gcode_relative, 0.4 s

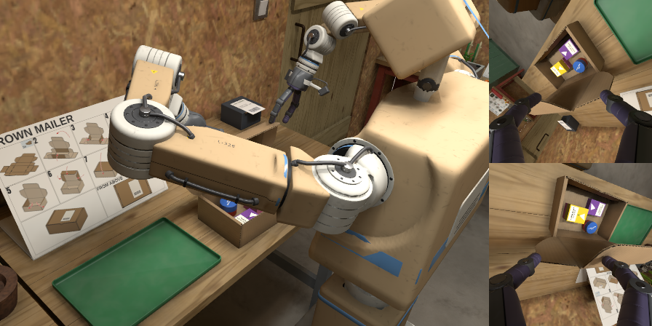R 424 -152 1047, 13 40 -91, -18 91 38, 88, tips 0 -51 146, 0 53 146. L 422 147 1053, -3 -57 -82, 63 63 -46, 85, tips 0 51 146, 0 -50 146. Base. Camera -195 789 1603, 52 -67 -54, -76 -65 8

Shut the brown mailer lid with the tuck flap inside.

T1 G91 G1 X21.6 Y7.7 Z3.3 A-3.7 B1.3 C27.1 S83.6
T1 M100 (index) 0.0 -1.2 0.8
T2 G91 G1 X30.4 Y-16.0 Z7.2 A10.3 B15.9 C23.7 S84.4
